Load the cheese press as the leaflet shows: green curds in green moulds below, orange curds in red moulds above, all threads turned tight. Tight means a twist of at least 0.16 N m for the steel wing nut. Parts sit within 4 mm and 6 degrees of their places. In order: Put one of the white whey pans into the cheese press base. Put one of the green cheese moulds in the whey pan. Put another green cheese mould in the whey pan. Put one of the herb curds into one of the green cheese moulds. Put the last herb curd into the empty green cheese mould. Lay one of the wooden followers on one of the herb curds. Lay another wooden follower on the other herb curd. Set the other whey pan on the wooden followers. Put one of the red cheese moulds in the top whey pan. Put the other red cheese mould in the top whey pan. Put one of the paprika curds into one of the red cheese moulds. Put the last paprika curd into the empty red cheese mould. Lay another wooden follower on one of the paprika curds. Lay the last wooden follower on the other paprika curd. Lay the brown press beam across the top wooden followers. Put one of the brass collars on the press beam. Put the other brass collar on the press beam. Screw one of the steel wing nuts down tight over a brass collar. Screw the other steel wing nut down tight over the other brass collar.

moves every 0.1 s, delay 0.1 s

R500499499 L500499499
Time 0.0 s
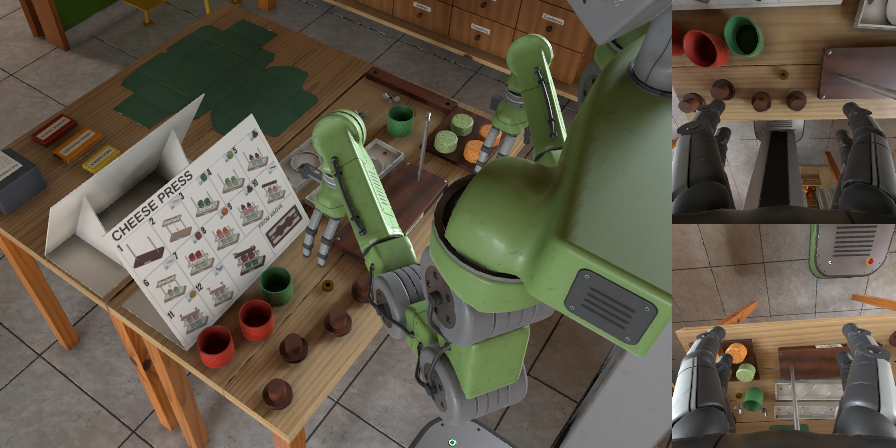C550 R590748510500600500438500421126t518426647i518574647m482574647r482426647e601705436 L502748454500600500562500579126t518574647i518426647m482426647r482574647e529700383

R500497499 L500497499
R500491499e500492500 L500492498e500492500
R500487498e500487500 L500487498e500487499
R501488498e500489500 L500488499e500488500
Re500495500
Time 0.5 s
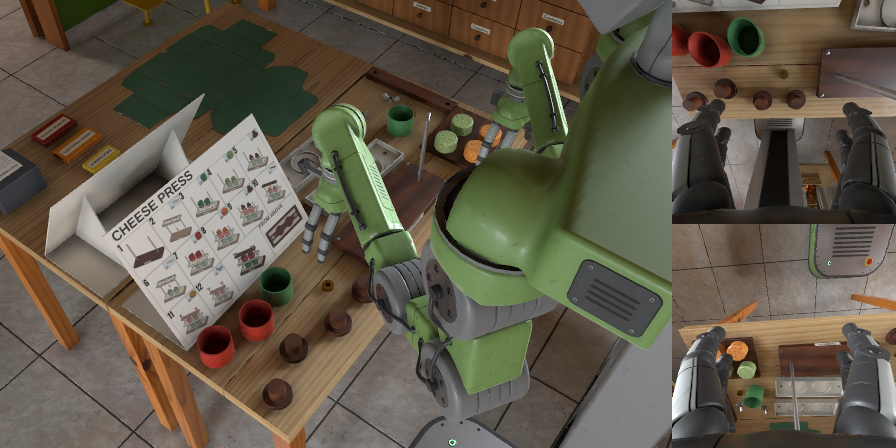C550 R590744510500600500438500421126t518426647i518574647m482574647r482426647e601701436 L501744454500600500562500579126t518574647i518426647m482426647r482574647e529696383

hold
hold
L496501495500498500500t500499500i500501500m500501500r500499500
L490504490500496500500t500497500i500503500m500503500r500497500
L480509483500492500500t500496501i500506502m500506502r500494502
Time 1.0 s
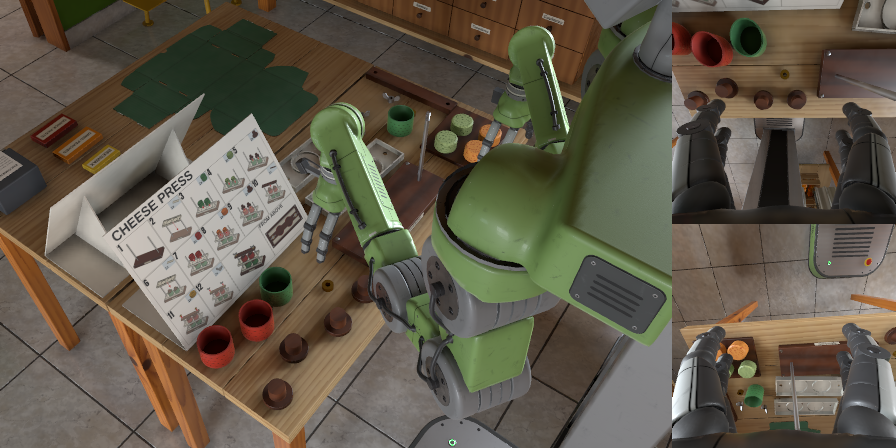C550 R590744510500600500438500421126t518426647i518574647m482574647r482426647e601700436 L500744453500600500560500580126t518573647i518427647m482427647r482573647e528696383

L470513476501487500500t500487504i500520505m500520505r500480505
L462517470500480500500t500496500i500504500m500504500r500496500
L457519466500475500500t500496499i500503498m500503498r500497498
L455520465500471501500t500502498i500495497m500495497r500505497
L455520465500468501500t500498499i500501498m500501498r500499498
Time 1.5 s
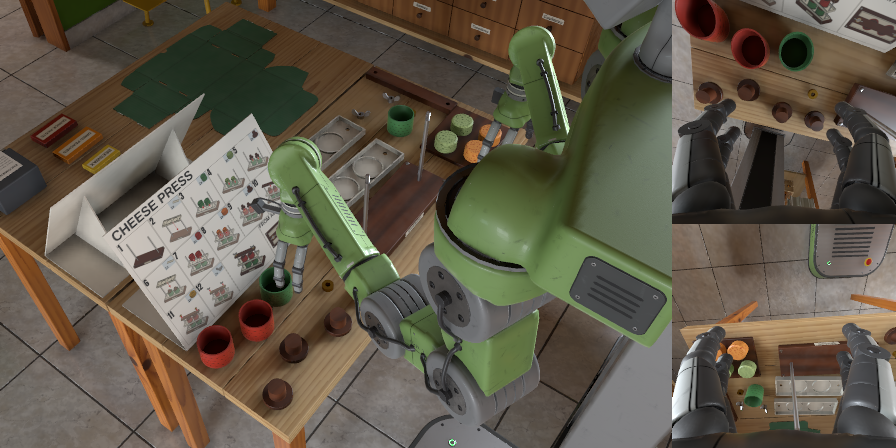C550 R590743510500600500438500421126t518426647i518574647m482574647r482426647e601700436 L479754437501600500524500597113t518565647i518436647m482436647r482564647e524702375

L456520466500468500500t500497499i500503499m500503499r500497499
L455520465500468500500t500493500i500506500m500506500r500494500
L455520465500470501500t500494500
L456520466499472501500t500494500i500507500m500507500r500493500
L460518469499477501500t500492500i500504500m500504500r500496500
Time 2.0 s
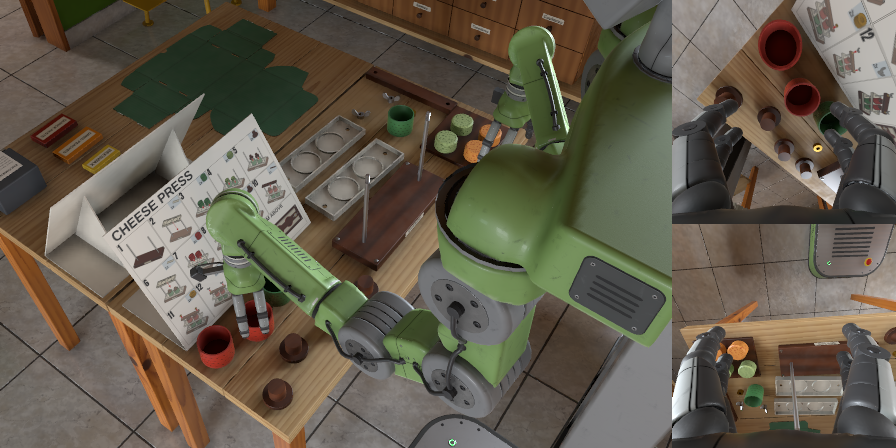C550 R590743510500600500438500421126t518426647i518574647m482574647r482426647e601700436 L455765419501600500468500595100t518558647i518442647m482442647r482558647e515706371

L466515474500483501500t500492500i500504500m500504500r500496500
L476510481500490502500i500505500m500505500r500495500
L486505489500495502500t500501500
L494502494500498501500t500501500i500504500m500504500r500495500
Lt500500499
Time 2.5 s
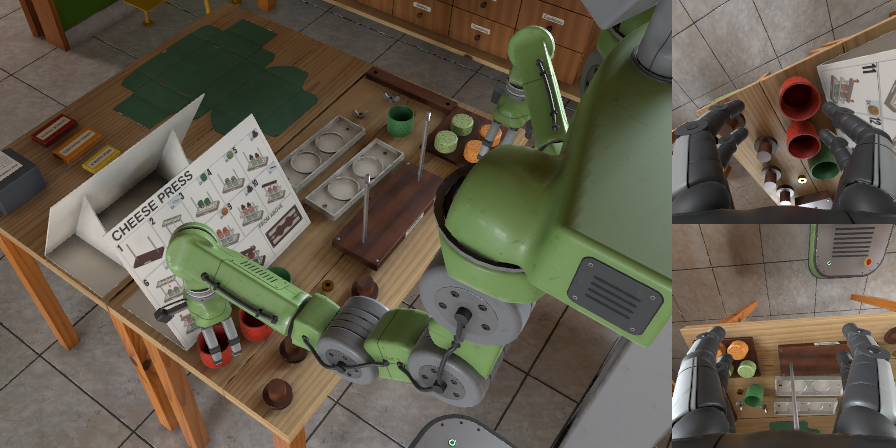C550 R590743510500600500438500421126t518426647i518574647m482574647r482426647e601700436 L444770410501600501451500587088t518552647i518449647m482449647r482551647e509706370

Lt500499500i500504500m500504500r500496500
Lt500492500i500515500m500515500r500485500
Lt500499500i500501500m500501500r500501500
Li500497500m500497500r500503500
hold
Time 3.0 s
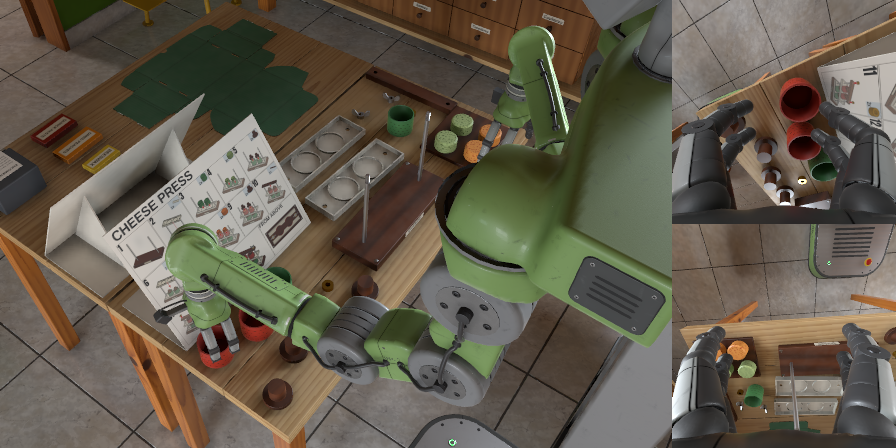C550 R590743510500600500438500421126t518426647i518574647m482574647r482426647e601700436 L444770411500600500451500587079t518549647i518454647m482454647r482546647e510706370

L501499499
hold
L501499499
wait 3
Re500506502 Le499499500
hold
